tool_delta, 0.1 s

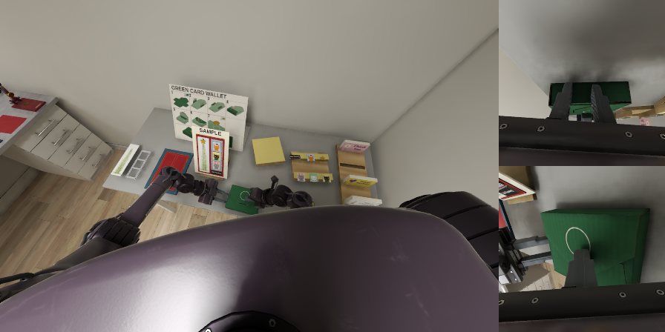R -6 773 232, -63 76 18, 73 65 -19, 0. L -120 799 244, 70 71 -8, 24 -12 96, 25. Base. Camera 821, 0 88 47, 100 0 0

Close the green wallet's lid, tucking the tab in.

R498503504499499500500 L500501494500499500500 B500500500
